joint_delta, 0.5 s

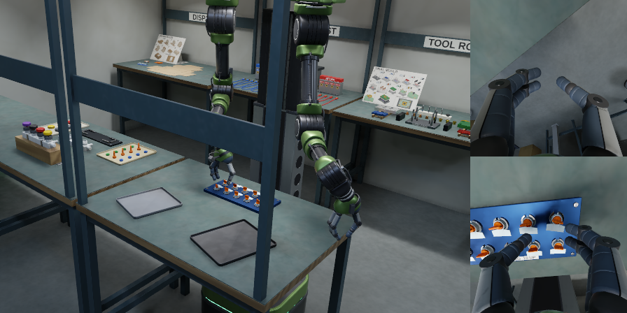R joints -31 -26 110 36 -65 112, 260 -47 888, 0 -2 -100, -2 -100 2, 52, tips 0 -36 146, 12 34 147, -12 33 147. L joints 42 14 74 -40 -93 -83, 379 580 912, 0 0 -100, -75 66 0, 24, tips 0 21 145, 12 -20 147, -12 -20 146. Torso joints 800. Base. Camera 1707 1076 1727, -75 -55 -37, -60 80 4

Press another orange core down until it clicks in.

R520521457510507468501t500500499i500500500m500499500 L500500499500501501499t500499500i500499500m500500500 B500500500
